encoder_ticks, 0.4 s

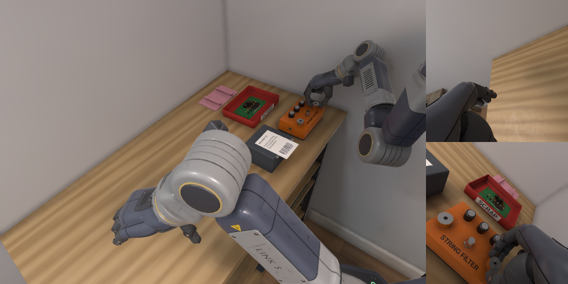R joints 25 12 56 99 24 -89 -64, 280 -518 72, 0 -1 -100, 96 -27 0, 20, tips 15 29 124, 24 64 126, 6 64 126, -10 40 66, -22 39 59. L joints -4 42 -3 99 -2 -104 6, 554 154 276, 0 0 -100, -100 0 0, 96, tips 15 12 123, 21 -106 124, 4 -106 125, -13 -107 122, -28 -104 102. Torso joints 698. Base. Camera 377 324 697, 25 -66 -71, -96 -27 -9
2334,2187,2687,3170,2317,1034,1323,20,15,29,124,24,64,126,6,64,126,-10,40,66,-22,39,59,2004,2522,2009,3173,2024,868,2116,96,15,12,123,21,-106,124,4,-106,125,-13,-107,122,-28,-104,102,698,0,0,2048

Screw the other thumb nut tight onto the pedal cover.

2186,2041,2663,3257,2213,1232,1782,2,16,41,121,23,57,123,6,57,123,-10,40,62,-20,39,56,2004,2521,2009,3175,2024,867,2116,96,15,12,123,21,-106,124,4,-106,125,-13,-107,122,-28,-104,102,698,0,0,2048
